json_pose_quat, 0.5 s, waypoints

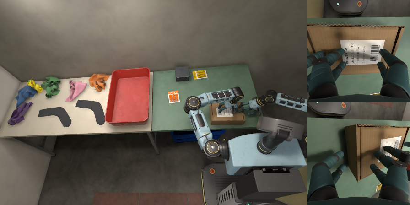R 446 -74 83, 3 50 -86, 4 86 50, 67, tips 18 -41 131, 19 42 131, -19 36 131, -19 -41 131. L 448 47 104, 0 8 -100, 4 100 8, 79, tips 18 55 131, 19 -40 131, -19 -40 132, -19 56 132. Base. Camera -209 392 1390, 50 13 -85, 1 -99 -15
{"right": {"position": [0.446, -0.074, 0.083], "rotation": [0.007, 0.024, 0.965, 0.260], "gripper": 0.067, "thumb": [0.018, -0.041, 0.131], "index": [0.019, 0.042, 0.131], "middle": [-0.019, 0.036, 0.131], "ring": [-0.019, -0.041, 0.131]}, "left": {"position": [0.448, 0.047, 0.104], "rotation": [0.002, 0.020, 0.999, 0.042], "gripper": 0.079, "thumb": [0.018, 0.055, 0.131], "index": [0.019, -0.040, 0.131], "middle": [-0.019, -0.040, 0.132], "ring": [-0.019, 0.056, 0.132]}, "base": [0.000, 0.000, 0.000]}

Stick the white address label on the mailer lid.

{"right": {"position": [0.411, -0.109, 0.187], "rotation": [0.001, 0.022, 0.992, 0.122], "gripper": 0.070, "thumb": [0.018, -0.043, 0.131], "index": [0.019, 0.043, 0.131], "middle": [-0.019, 0.043, 0.131], "ring": [-0.019, -0.043, 0.131]}, "left": {"position": [0.433, 0.161, 0.159], "rotation": [-0.001, 0.019, 0.999, -0.045], "gripper": 0.067, "thumb": [0.018, 0.044, 0.131], "index": [0.019, -0.043, 0.130], "middle": [-0.019, -0.043, 0.131], "ring": [-0.019, 0.045, 0.132]}}
